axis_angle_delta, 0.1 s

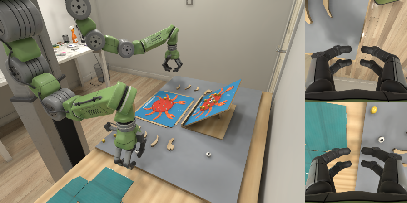R 431 -313 65, 0 -1 -100, 27 96 -1, 23, tips 18 -19 131, 18 19 130, -18 19 131, -18 -20 131. L 513 456 74, 1 0 -100, -98 21 -1, 19, tips 18 17 131, 18 -17 131, -18 -17 130, -18 17 130. Base. Camera 606 -741 580, -17 83 -53, 98 16 -6

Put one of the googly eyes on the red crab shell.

right position: 0.7 4.5 -1.3; rotation: 0.13 0.00 -0.99 3.5; gripper: 2.3; thumb: 0.0 0.0 0.0; index: 0.0 0.0 0.0; middle: 0.0 0.0 0.0; ring: 0.0 0.0 0.0
left position: 0.0 0.0 0.0; gripper: 1.9; thumb: 0.0 -0.1 0.0; index: 0.0 0.0 0.0; middle: 0.0 0.0 0.0; ring: 0.0 -0.1 0.0
base: 0.0 0.0 0.0
